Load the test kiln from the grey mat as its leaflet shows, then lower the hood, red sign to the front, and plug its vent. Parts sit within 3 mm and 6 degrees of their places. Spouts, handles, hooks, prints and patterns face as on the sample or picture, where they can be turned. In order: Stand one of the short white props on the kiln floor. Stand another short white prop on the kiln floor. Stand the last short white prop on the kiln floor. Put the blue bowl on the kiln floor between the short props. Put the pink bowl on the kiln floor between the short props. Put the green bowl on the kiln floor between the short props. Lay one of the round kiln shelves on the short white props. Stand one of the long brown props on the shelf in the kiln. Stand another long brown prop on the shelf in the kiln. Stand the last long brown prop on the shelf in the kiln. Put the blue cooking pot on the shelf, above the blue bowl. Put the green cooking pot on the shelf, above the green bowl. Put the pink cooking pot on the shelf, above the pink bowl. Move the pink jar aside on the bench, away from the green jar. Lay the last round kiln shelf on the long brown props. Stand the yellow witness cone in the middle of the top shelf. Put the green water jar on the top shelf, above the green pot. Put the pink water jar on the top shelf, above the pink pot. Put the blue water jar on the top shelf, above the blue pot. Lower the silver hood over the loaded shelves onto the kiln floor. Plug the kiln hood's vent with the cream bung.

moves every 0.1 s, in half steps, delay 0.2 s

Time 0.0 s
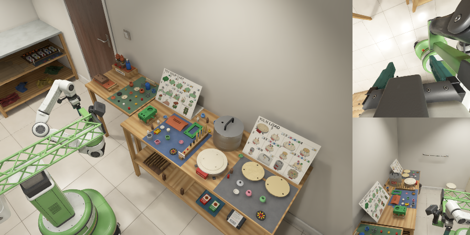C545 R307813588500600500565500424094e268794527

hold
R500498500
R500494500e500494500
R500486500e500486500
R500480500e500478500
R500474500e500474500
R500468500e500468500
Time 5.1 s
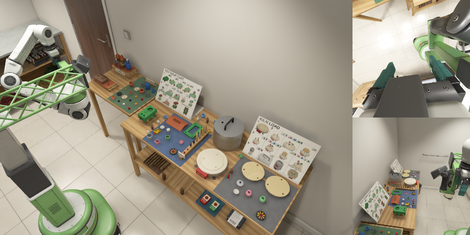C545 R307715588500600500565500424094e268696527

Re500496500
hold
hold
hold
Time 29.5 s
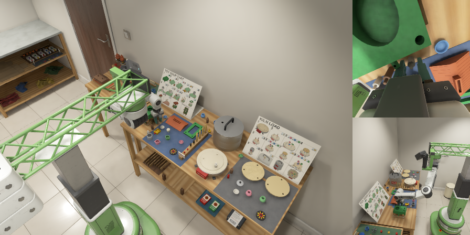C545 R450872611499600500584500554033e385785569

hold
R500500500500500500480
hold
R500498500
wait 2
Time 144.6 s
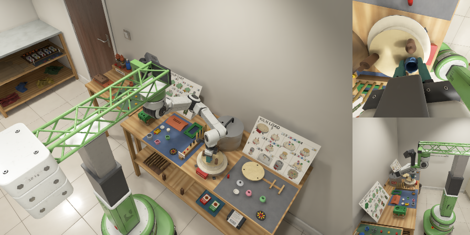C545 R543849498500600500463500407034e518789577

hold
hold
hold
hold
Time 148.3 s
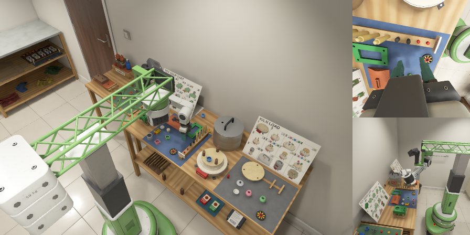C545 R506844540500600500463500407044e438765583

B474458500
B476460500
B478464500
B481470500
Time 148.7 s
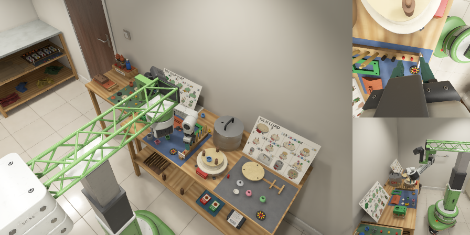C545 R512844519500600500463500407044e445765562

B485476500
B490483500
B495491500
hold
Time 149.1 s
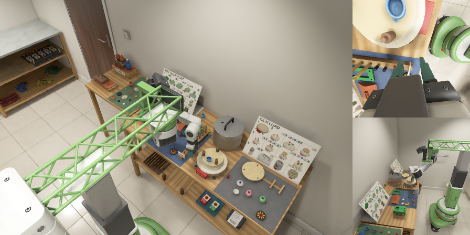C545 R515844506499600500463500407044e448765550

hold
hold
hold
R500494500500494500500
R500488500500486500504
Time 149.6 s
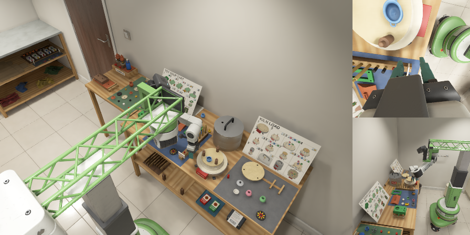C545 R516844505500600500463500407044e448765549

R496486504500476500500
R494486508500468500500
R490488514500464500500
R486492518500464500500
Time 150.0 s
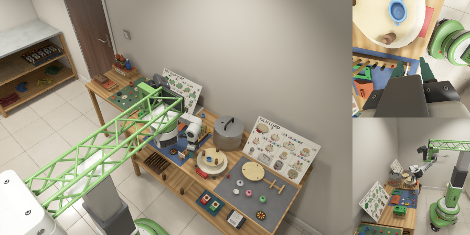C545 R515842506500600500475500403044e445766548

R482496526500464500500
R478500532500462500500
R474504536500462500500
R470506542500464500500
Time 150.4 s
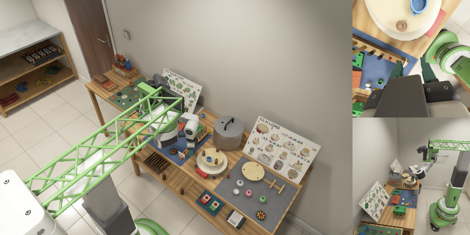C545 R512841511500600500503500400048e436767544

R466510548502464500500
R461512552502464500500
R464512548500464500500
R468512544500462500500
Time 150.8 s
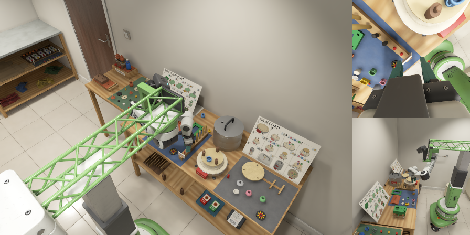C545 R505842520500600500530500405048e425766537

R472512540500462500500
R472512538500464500500
R474510538500464500500e478500480
R474510538500464500500e480502480
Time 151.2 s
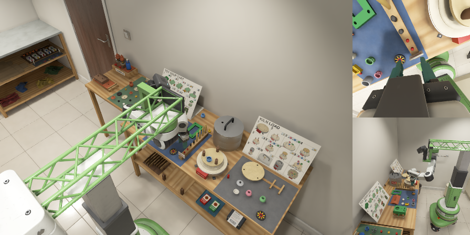C545 R498845530500600500556500417048e417768530

R472512538500464500500
R472512538502464500500
R474510538502462500500
R472510538500462502500
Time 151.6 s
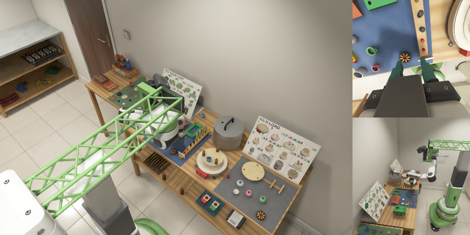C545 R492848538500600499576499435048e413769525

R472512538500464502500
R472512540500464500500
R470512544500464500500
R466514546500464500500
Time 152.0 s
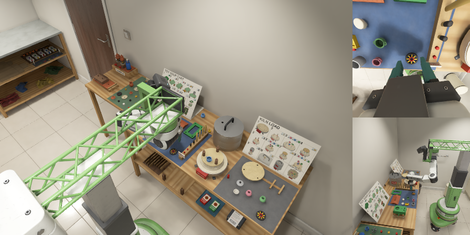C545 R485851548500600500592500462048e410772521

R466516548502464500500e494510488
R466516548502462500500e496508492
R468518546500462500500
R470518540500464500500
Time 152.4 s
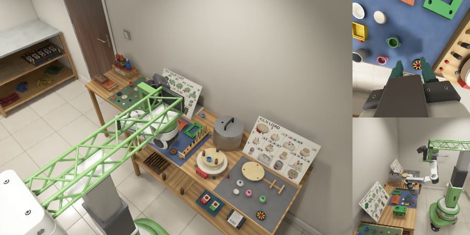C545 R479854557500600500599500485048e409774519

R476518534502464500500
R480518528502464500500
R486518522500464500500
R490518516500464500500
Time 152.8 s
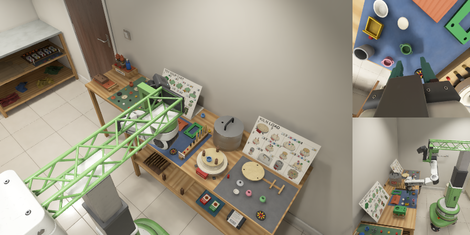C545 R473858566500600500599500517048e409778517

R494518510500466500500e506514496
R494518504502470500500e504512496
R498522502502482500500
R500526500500492500500
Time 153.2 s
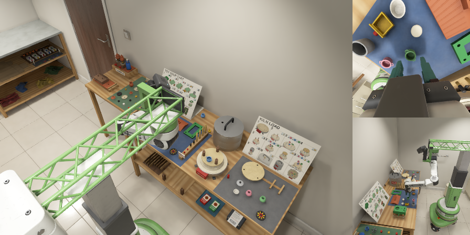C545 R471862568500600500592500539048e411781516

R500516500
R500506498
hold
hold
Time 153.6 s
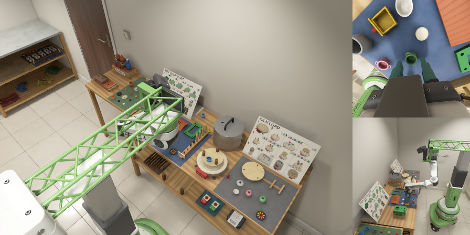C545 R471866568500600500590500544048e411784516

hold
R500514500
R500530500
R500538500
R500532500
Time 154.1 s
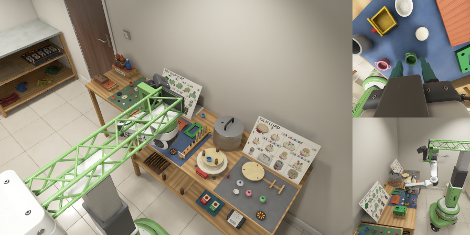C545 R471868568500600500590500544048e412786515

R500520500
hold
hold
R500498500500500500482
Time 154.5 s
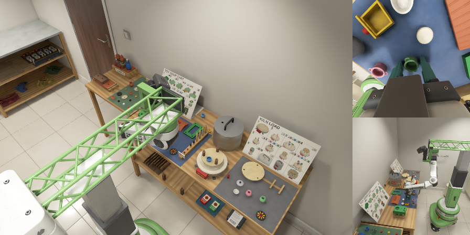C545 R471874568500600500590500544048e414788515

hold
hold
hold
hold
hold
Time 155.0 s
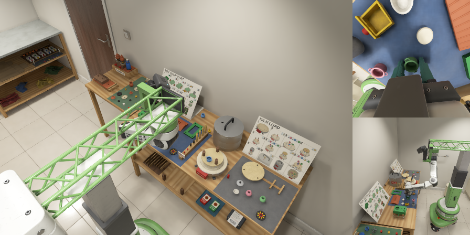C545 R471874568500600500590500544035e414788515

hold
R500500500500500500494
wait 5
R500480498
R506458496
R524446482e490474508
R546448466e498480512
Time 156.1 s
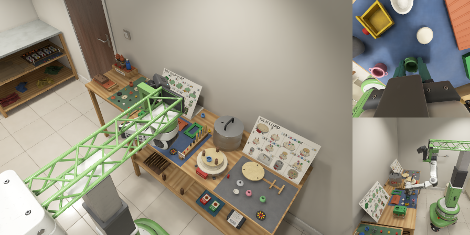C545 R471871568500600500590500544034e412786515

R562450453e506488516
R575454447e514496520
R579460443e524504524
R581462441500498500500e532508528
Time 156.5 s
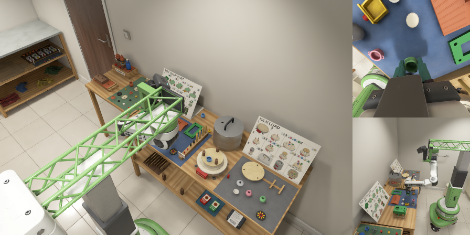C545 R481860560500600500590500544034e413783518

R583464441e538510532
R583464441e546512536
R581464441e552512539
R581464441
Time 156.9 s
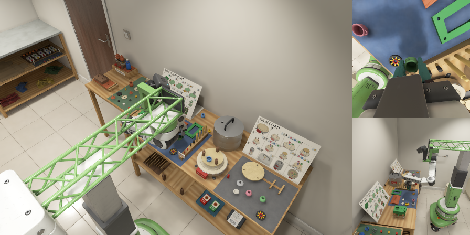C545 R499852548500600500589500545034e421785525

R581464443
R581464443
R581464441500498500500e584514541
R581464441e592492551
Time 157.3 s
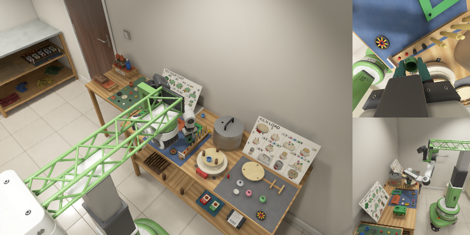C545 R516844535500600500589500545034e436789533

R581462441e599476553
R581462441e606466551
R583464441e612466543
R583468443e616482527
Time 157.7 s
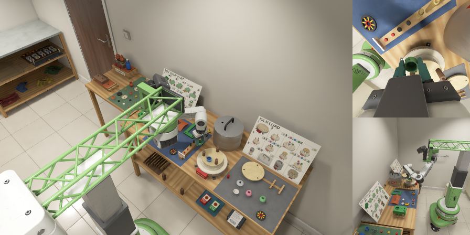C545 R536835520499600501589500546034e458785544

R581478443e612498511
R577494443500498498500e602508499
R562520453
R544544466
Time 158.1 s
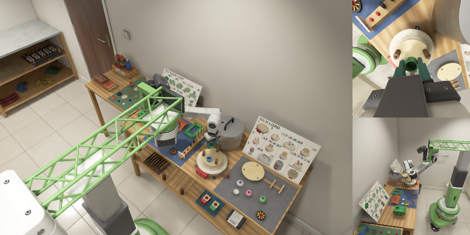C545 R551830509499600500589500546034e482783548

R524558482
R510560494500500500500
R502550500e492518490
R500538500e492510494
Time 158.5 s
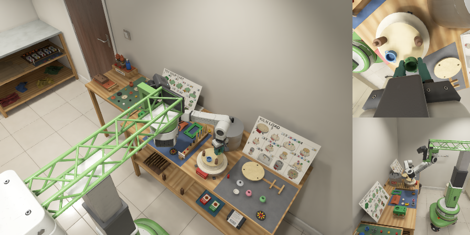C545 R560840503500600500588500547034e488790544

R500520500
hold
hold
hold
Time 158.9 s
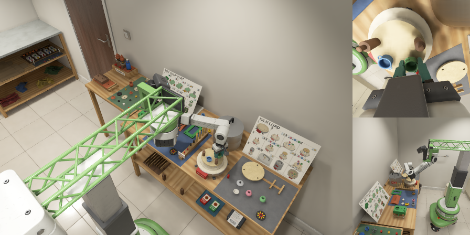C545 R560847503500600500588500547034e488791543

hold
R500506502
R502512504500498500500
R502512502
R500510500500500500510
hold
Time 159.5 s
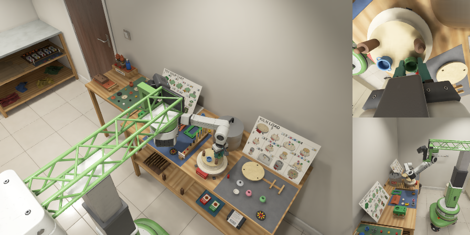C545 R560849503500600500588500547034e487792542

hold
R500500498
hold
hold
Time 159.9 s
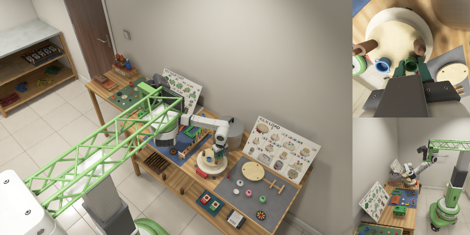C545 R560850503500600500588500547044e487792542

hold
hold
R500478500
R498454502500498500500
R492432506500490500500e500474516
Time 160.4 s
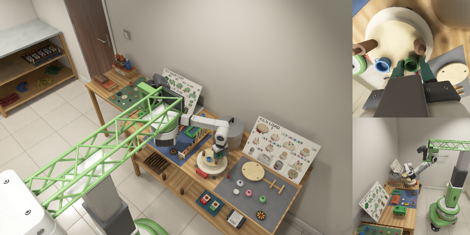C545 R560848503500600500588500547044e487792542

R482424514500484500504e490470520
R462436532500480500500e460474518
R442458549500478500500e426484511
R425486561500480500500e400492503
